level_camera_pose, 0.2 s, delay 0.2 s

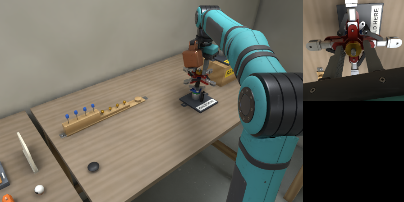R 216 495 913, 0 100 -1, 77 0 -64, 35. Camera 1499, 1 59 81, 100 -2 0
R554624478500600499577500436035

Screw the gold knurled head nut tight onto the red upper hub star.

R554624478499600499506499400000
